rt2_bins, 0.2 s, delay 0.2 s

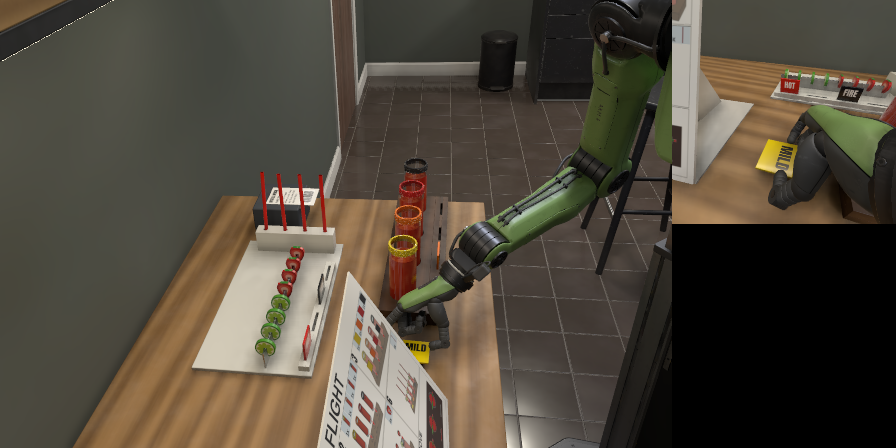R 405 -229 852, 33 37 -87, 75 -66 0, 28, tips 16 18 107, 16 77 108, 6 45 65, -10 42 58. Base. Camera 866 418 1644, -37 -75 -55, -88 48 -6

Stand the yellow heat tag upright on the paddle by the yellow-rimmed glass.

0 123 128 129 122 127 135 221 128 128 128 128 128 128 128 128 128 128 128 128 128 128 128
